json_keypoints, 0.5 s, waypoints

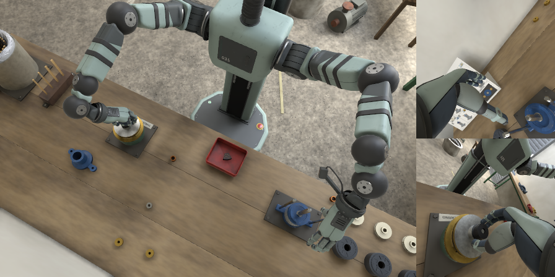R 521 -242 113, 0 1 -100, -70 72 0, 37, tips 13 14 104, 20 64 105, 5 64 106, -8 34 55. L 567 449 244, -1 1 -100, -100 0 1, 81, tips 13 10 103, 18 -89 104, 3 -89 105, -11 -90 102. Base. Camera 765 198 994, -35 -16 -92, -47 88 3
{"right": {"points": [520.4, -242.9, 233.0, 540.7, -262.5, 113.0, 501.0, -221.6, 113.1], "thumb": [12.5, 14.5, 103.9], "index": [20.3, 63.7, 105.1], "middle": [5.3, 64.3, 105.7], "ring": [-8.4, 33.6, 55.4]}, "left": {"points": [567.7, 447.6, 363.8, 516.6, 448.7, 244.2, 617.2, 448.7, 243.5], "thumb": [12.6, 10.3, 103.3], "index": [17.8, -89.0, 104.3], "middle": [3.4, -89.5, 105.3], "ring": [-10.6, -90.1, 102.1]}, "base": [0.0, 0.0, 0.000]}

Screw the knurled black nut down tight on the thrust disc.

{"right": {"points": [519.9, -242.3, 232.0, 541.3, -243.9, 112.0, 497.8, -239.2, 112.1], "thumb": [12.6, 19.9, 103.9], "index": [20.3, 55.8, 105.1], "middle": [5.3, 57.8, 105.0], "ring": [-8.4, 33.6, 55.5]}, "left": {"points": [567.2, 448.5, 363.8, 516.1, 449.5, 244.2, 616.7, 449.4, 243.5]}, "base": [0.0, 0.1, 0.000]}
